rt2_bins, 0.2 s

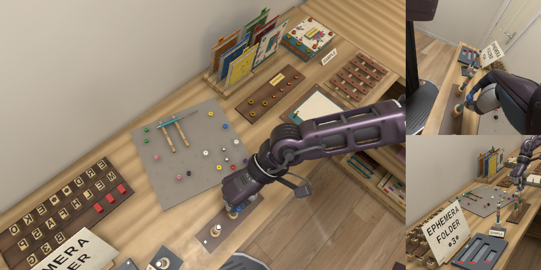R 333 -59 138, -21 0 -98, -2 100 0, 4, tips 13 27 104, 13 52 105, 5 37 58, -8 35 51, -18 34 46. Camera 269 70 737, 39 -18 -90, -37 -93 3

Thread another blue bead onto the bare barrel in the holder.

0 129 128 111 128 128 128 255 128 128 128 128 128 128 128 128 128 128 128 128 128 128 128
